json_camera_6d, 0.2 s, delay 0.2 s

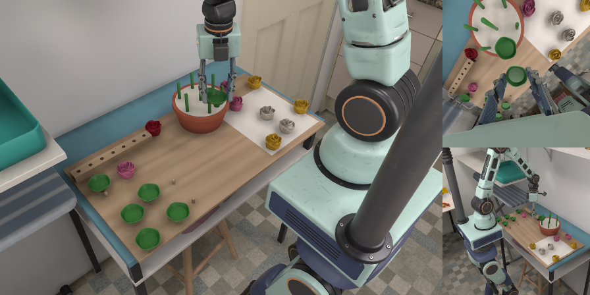R -11 -140 968, -3 70 71, 99 -9 12, 52. Base. Camera 1586, 3 -70 -72
{"arm": {"position": [-0.011, -0.140, 0.968], "rotation": [-0.152, -0.709, 0.689, 0.988, -0.090, 0.125], "gripper": 0.052}, "base": [0.000, 0.000, 0.000]}

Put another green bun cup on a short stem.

{"arm": {"position": [0.005, -0.227, 1.013], "rotation": [-0.068, -0.719, 0.692, 0.997, -0.032, 0.065], "gripper": 0.045}, "base": [0.000, 0.000, 0.000]}
